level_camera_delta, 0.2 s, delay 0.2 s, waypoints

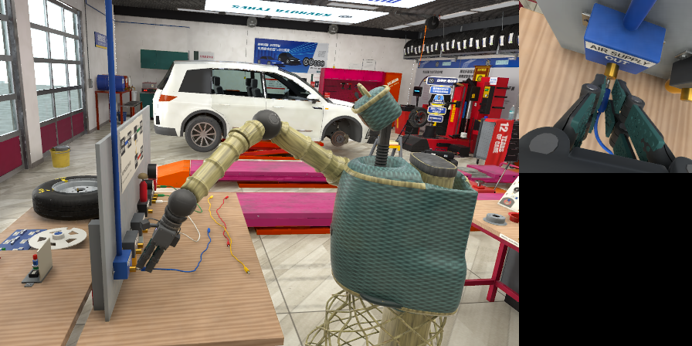R -324 599 1057, -47 88 -7, -16 -1 99, 12. Base. Camera 725, 2 26 97, 100 -6 0

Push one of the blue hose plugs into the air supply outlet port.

R494499499500500500488 B500500500
